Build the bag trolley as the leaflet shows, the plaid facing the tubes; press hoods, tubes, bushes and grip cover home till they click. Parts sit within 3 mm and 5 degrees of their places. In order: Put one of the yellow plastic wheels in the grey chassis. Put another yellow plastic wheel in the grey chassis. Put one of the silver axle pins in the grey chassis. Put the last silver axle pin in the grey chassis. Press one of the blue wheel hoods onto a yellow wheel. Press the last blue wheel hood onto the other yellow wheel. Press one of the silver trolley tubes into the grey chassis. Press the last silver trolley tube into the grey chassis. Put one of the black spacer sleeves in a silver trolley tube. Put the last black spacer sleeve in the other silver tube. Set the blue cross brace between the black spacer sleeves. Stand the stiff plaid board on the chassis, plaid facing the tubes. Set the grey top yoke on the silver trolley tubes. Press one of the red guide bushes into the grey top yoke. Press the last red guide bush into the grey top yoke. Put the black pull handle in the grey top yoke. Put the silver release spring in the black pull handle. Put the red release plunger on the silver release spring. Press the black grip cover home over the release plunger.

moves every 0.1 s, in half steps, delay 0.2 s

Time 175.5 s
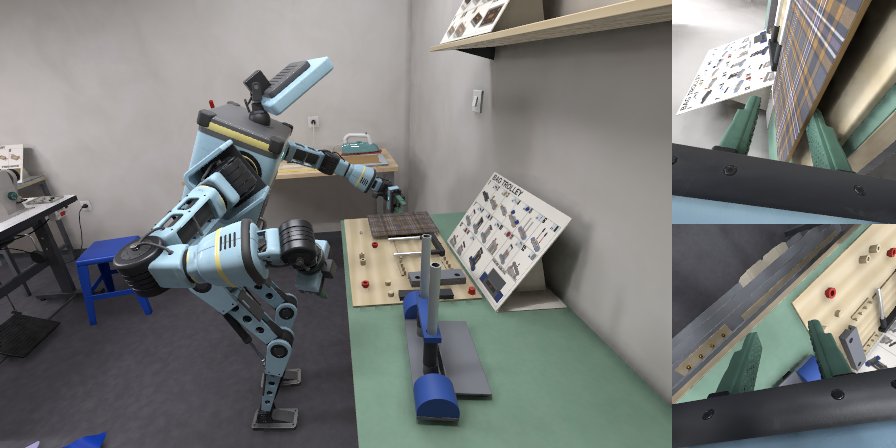C524 R484619429518582554526443578047e398583401 L564644601525517405500598518039e483596649

hold
hold
hold
hold
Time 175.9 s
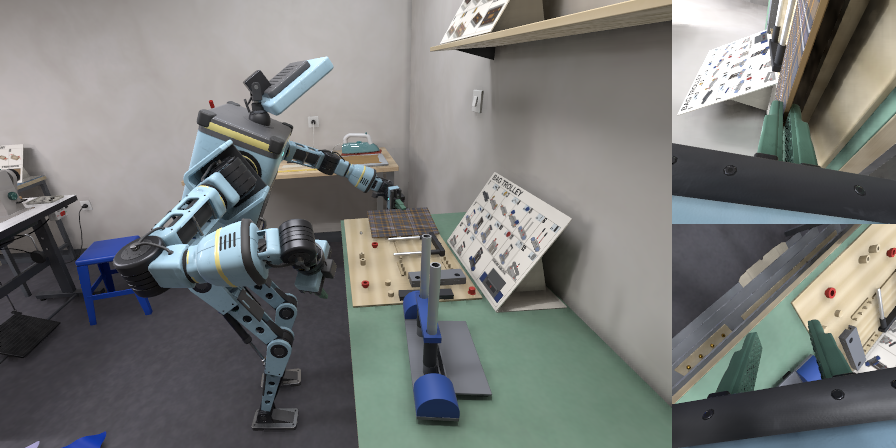C524 R484619429518582555526443578047e399583401 L563644601525517405500598518004e483596649

hold
hold
hold
L499500503
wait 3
L501488502
L500474500
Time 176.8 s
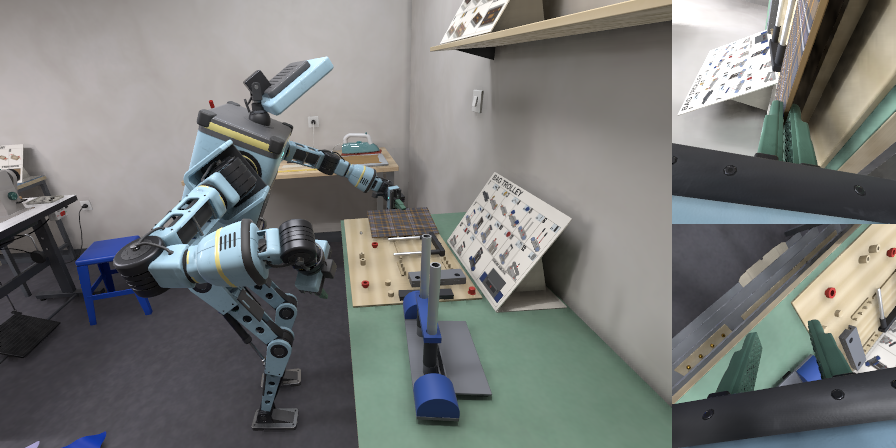C524 R484619429518582555526443578047e399583401 L563644601525517405500598517004e483596649

L500456500
L497448495496500498500e490466533
L493454481496500490500
L485468462496502483500
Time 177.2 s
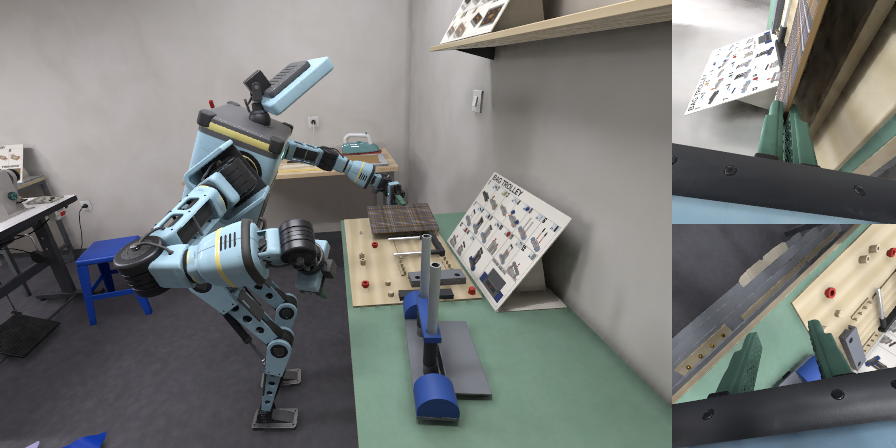C524 R484619429518582555526443578047e399583401 L564637601526517405500598518004e481593653

L480470442496506472500
L474468429494506464500
L473462420493506459500
L470460415494506457500
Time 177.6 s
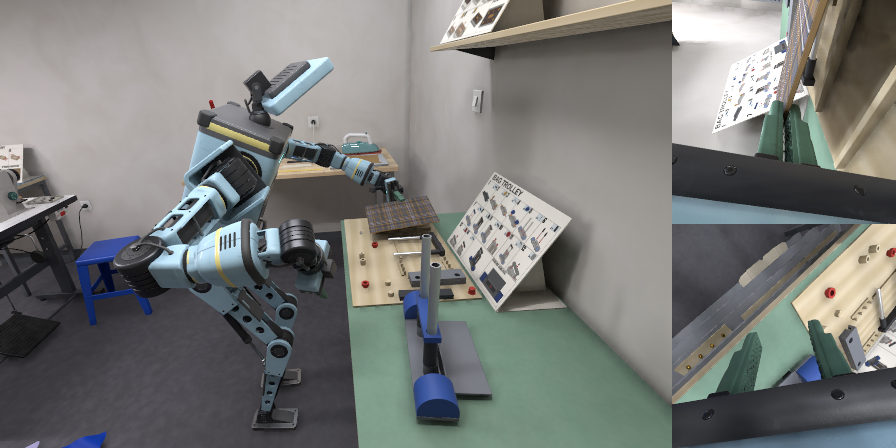C524 R484619429518582555526443578047e399583401 L560630592526511404517597516004e478590658

L469460413494506457500
L469460413494508457500
L470460415494508457500
L469460413494506457500
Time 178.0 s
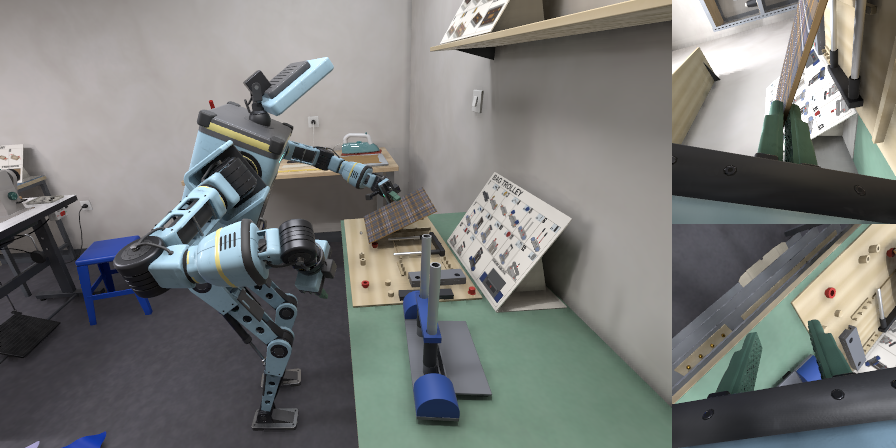C524 R484619429518582555526443578047e399583401 L554621573523498403549587510004e476594658

L467462414492506458500
L467460414492508458500
L468462416494506457500
L467462414494506457500
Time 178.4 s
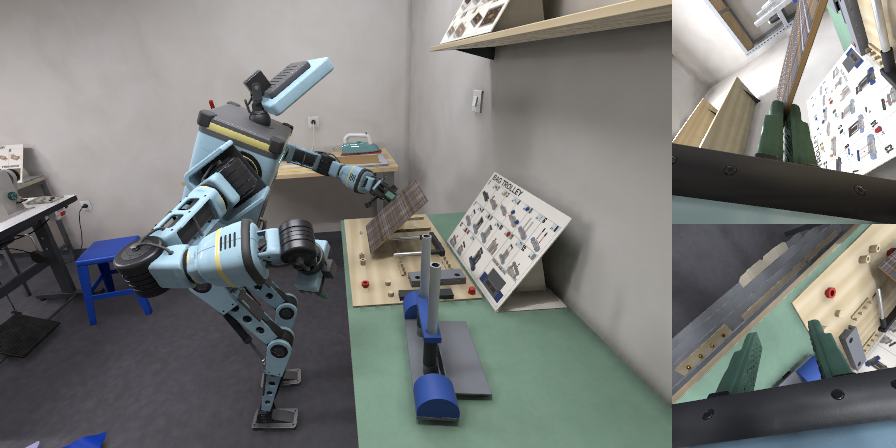C524 R484619429518582554526443578047e399583401 L547613554516487402575566503004e478599653

L467462414494506457500
L467462414494506457500
L468462416494506457500
L467464419495506458500
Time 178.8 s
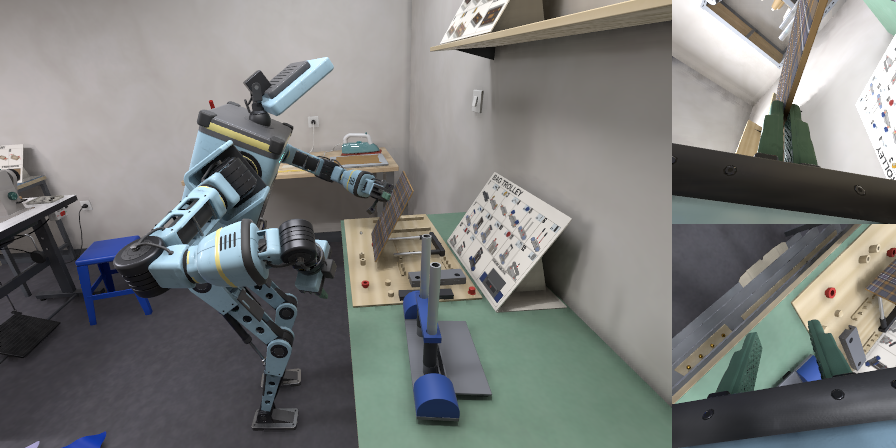C524 R484619429518582554526443578047e399583401 L540604535506479402593538497004e481605644

L473468427494506464500
L478476443495504470500
L484482460496502479500
L489488476497502488500
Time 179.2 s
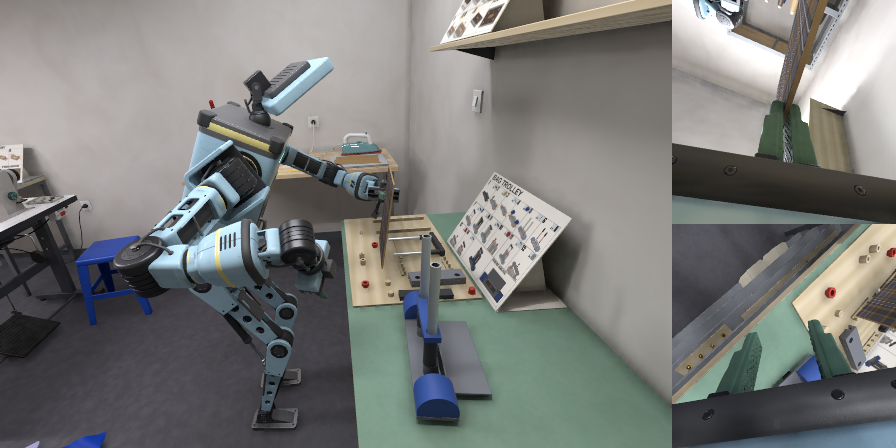C524 R484619429518582554526443578047e399583401 L534597518495475403599509492004e486607632

L495494489
hold
L500500500500500500500
hold
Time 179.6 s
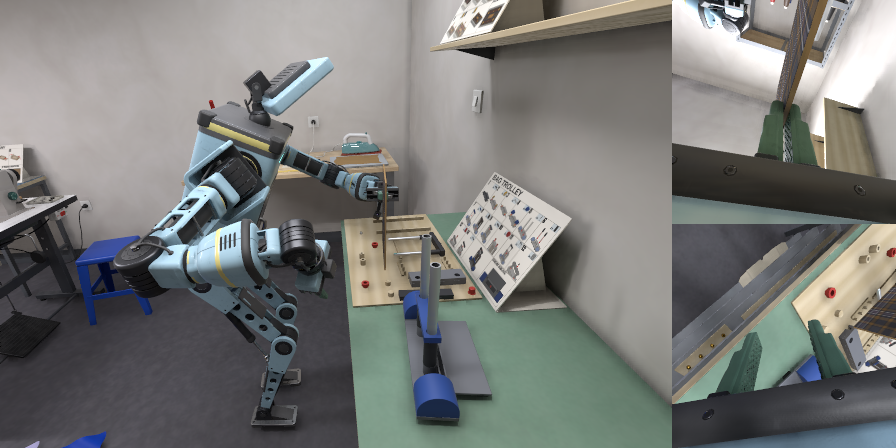C524 R484619429518582554526443578047e399583401 L532595513491475404600500491004e488607627

hold
B500498500
B500494500
B500489499
B500485499
B499480499
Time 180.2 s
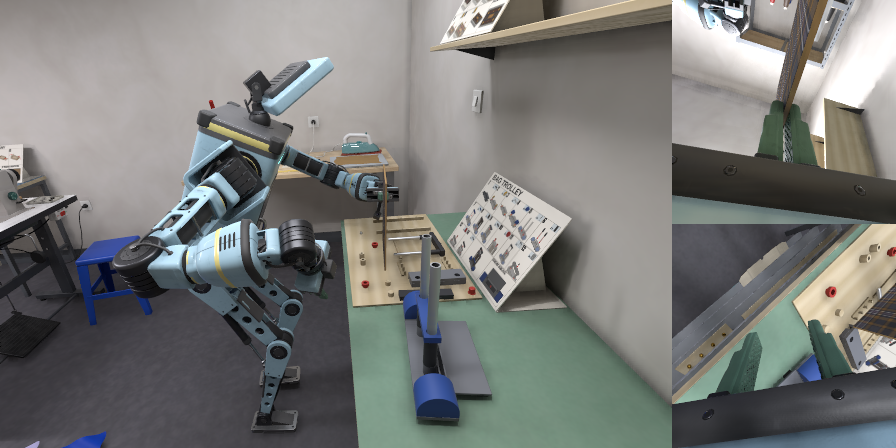C524 R484619427518582554526443578047e399583400 L532595512491475404600500491004e488607626

B499476499
B500473498
B500471498
B500468498
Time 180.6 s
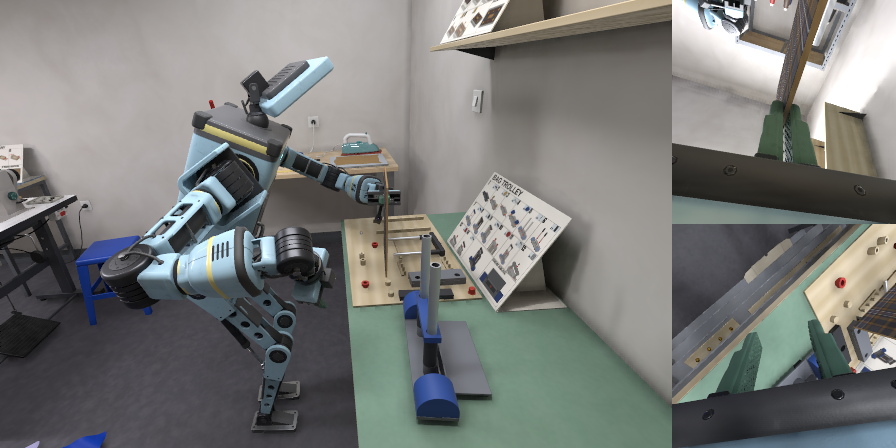C524 R484619418518582554526443578047e398583392 L531595502491475404600500491004e488607617

B500466498
B500465498
B499463498
B499462498
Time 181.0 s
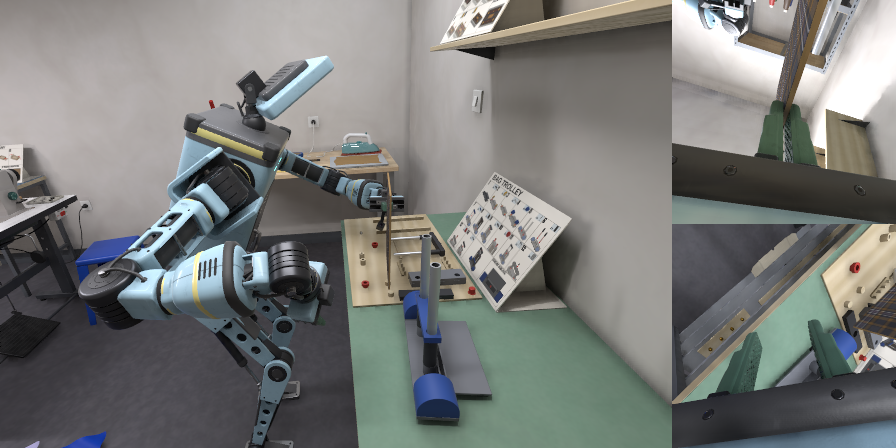C524 R483619403519582554527443577047e398583378 L532595487490475404600500490004e489607603

B500463498
B500464498
B500465498
B500467498
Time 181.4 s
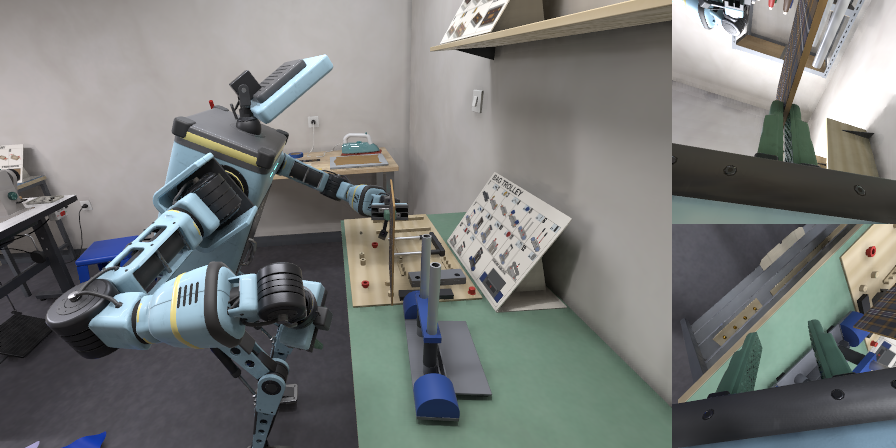C524 R483619386519582554527443577047e397583362 L531595470490475404599500489004e490607586

B499469498
B499472499
B500475499
B500479499
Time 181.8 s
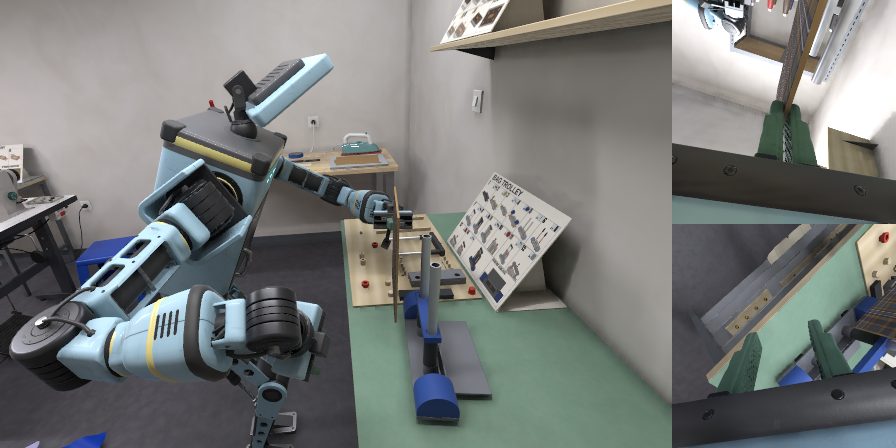C524 R482620371519582554527443577047e396583347 L531595455489475404599500489004e490607571

B500483499
B500487499
B500491499
B500495500
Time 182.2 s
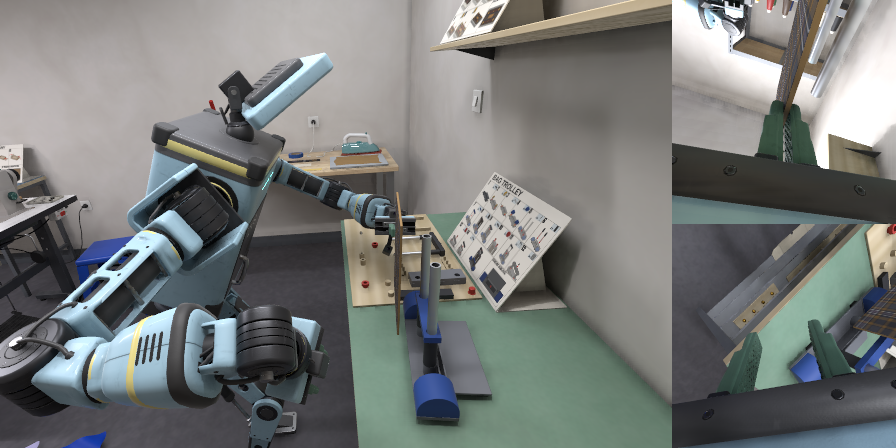C524 R482619362519582554528443577047e395583337 L531595445489475404599500489004e490607561

hold
hold
hold
hold
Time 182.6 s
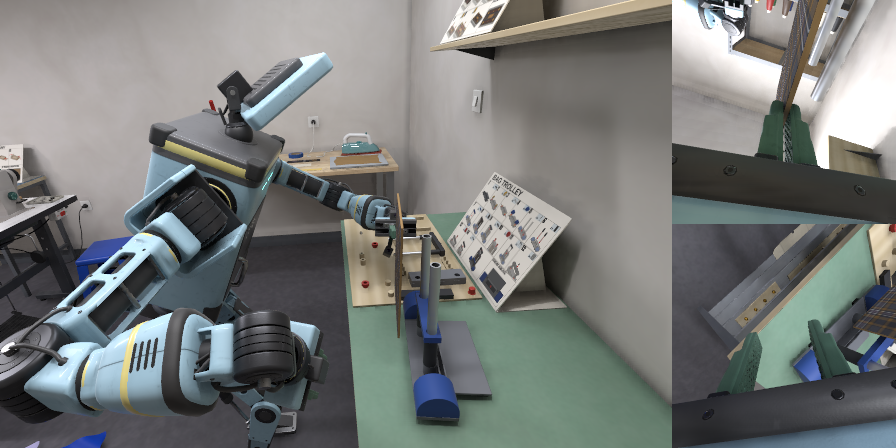C524 R482619360519582554528443577047e395583335 L531595444489475404599500489004e491607558

hold
L500500514
L497500533
L497498554
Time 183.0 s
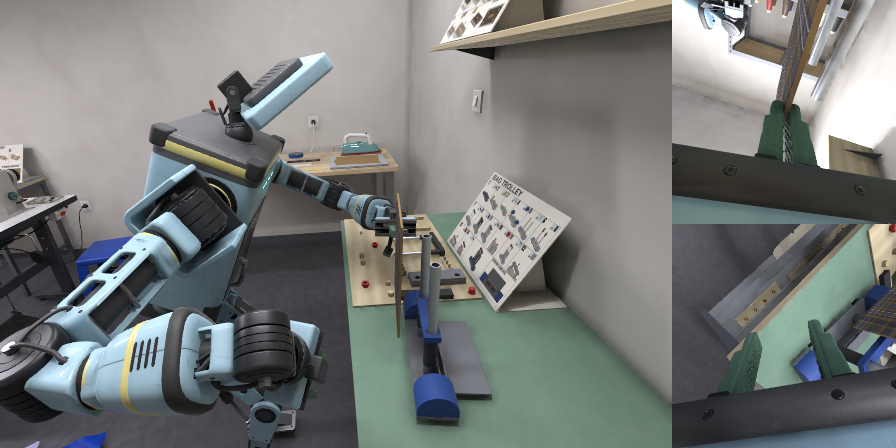C524 R482619360519582554528443577047e395583335 L531595444489475404599500488004e491607558

L495498567
L495498560497500499500
L496498538
L497498518
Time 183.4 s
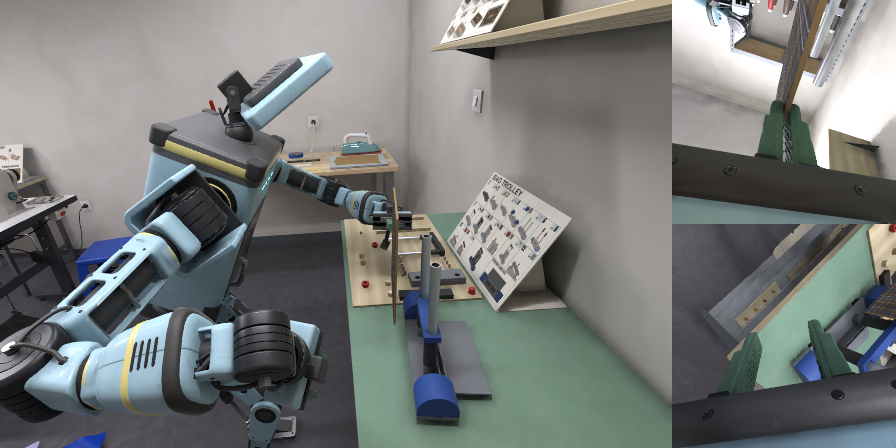C524 R482619360519582554528443577047e395583335 L530595456489475404599500489004e487607567

hold
L500500500
hold
R498500501
R488500500
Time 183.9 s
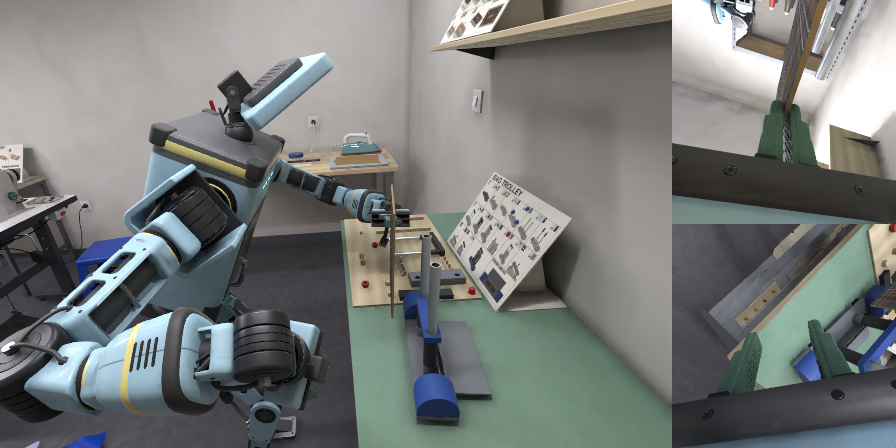C524 R482619360519582554528443577047e395583335 L530595460489474404599500489004e485607571

R476500499
R457500499
R442500499e447518529
R435502499e444522535
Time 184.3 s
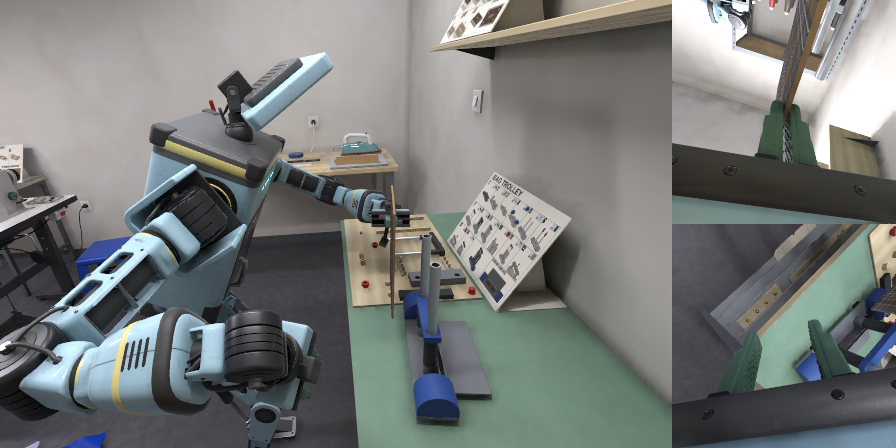C524 R478619360520582554528443577047e393584336 L530595460489474404599500489004e485607571

R435502499e445518537
R451500498
R468500499
R486500500
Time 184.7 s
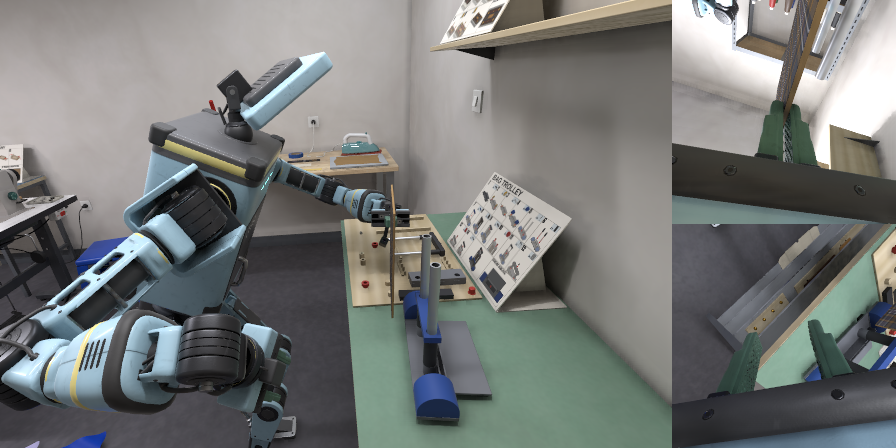C524 R464619360520582554528443577047e381588343 L530595460489474404599500489004e485606571

hold
hold
hold
B500496501
B500488501
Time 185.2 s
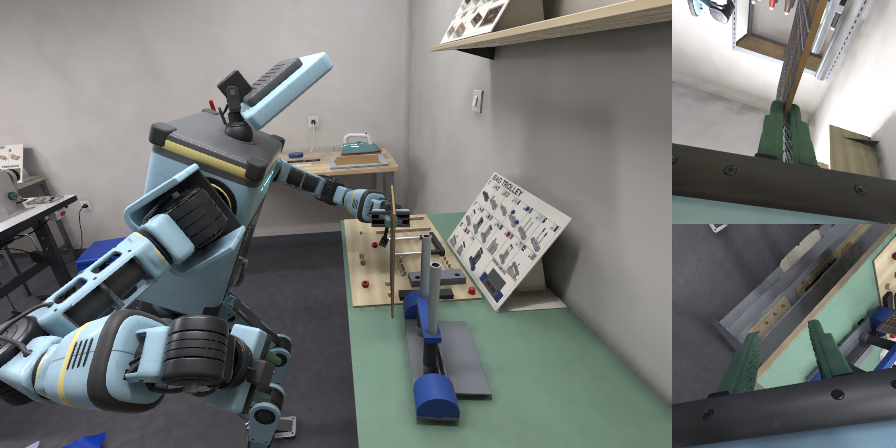C524 R462619360520582554528443577047e377588346 L530595460489474404599500489004e485606571

B501479502
B501474503
B501471504
B501473503
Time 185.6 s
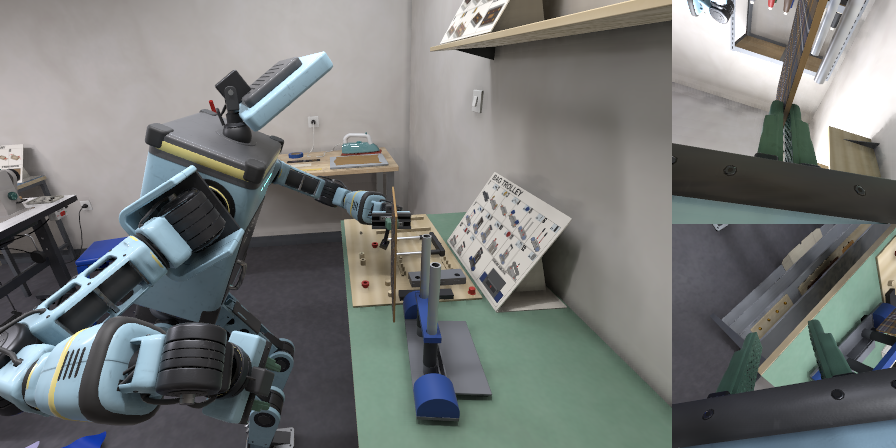C524 R462619354519582554527443577047e378588341 L530595455490474404599500489004e485606566

B501478502
B501485502
B500493501
hold
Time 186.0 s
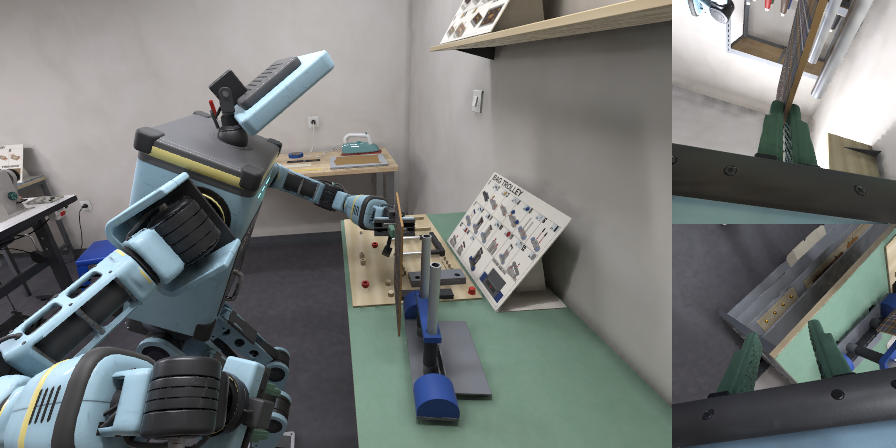C524 R464620343519582554527443577047e380588329 L531595444490475404599500490004e485606555

hold
hold
hold
hold
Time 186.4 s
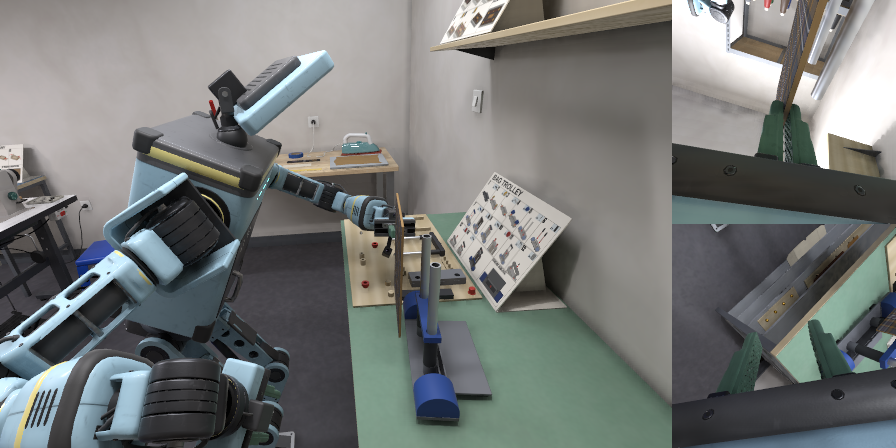C524 R464619343519582554527443578047e380588327 L531595444490474404600500490004e485606554

hold
hold
L495500489
L489500471
L478500447
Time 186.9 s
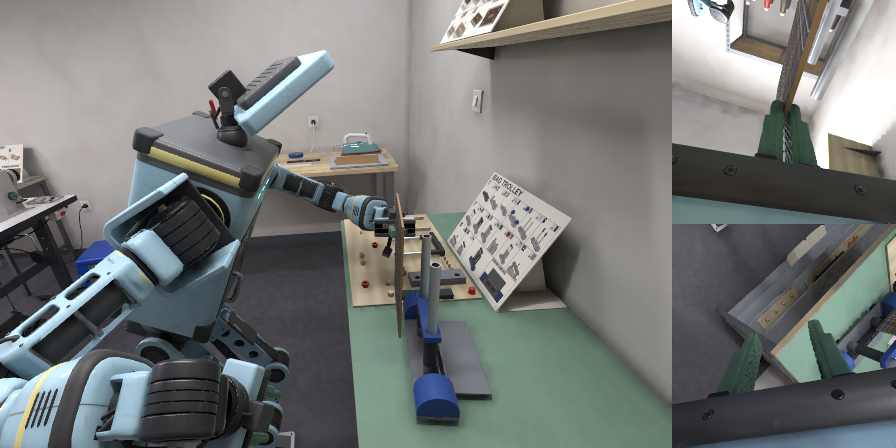C524 R464619343519582554527443578047e380588327 L531595444490474404600500490004e485606554

L471500428
L464498409
L459498395500498500500
L461500402
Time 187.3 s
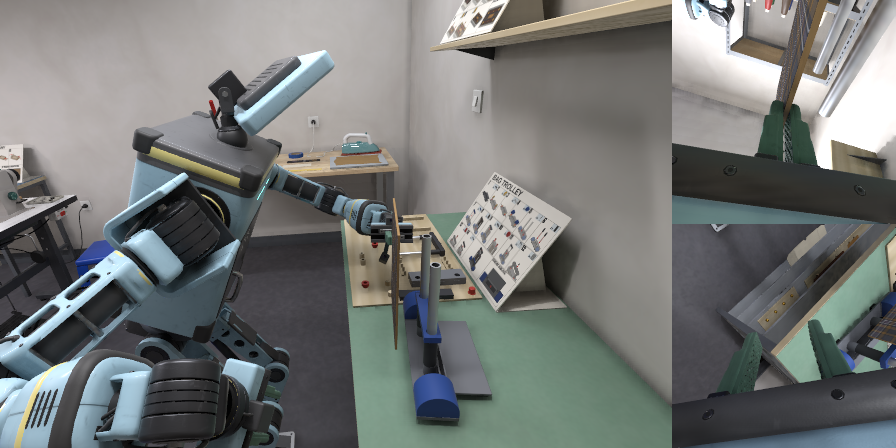C524 R464619343519582554527443578047e380588327 L527595433490474404600500490004e486608548

L468500421
L477500446
L486500466
L494500483
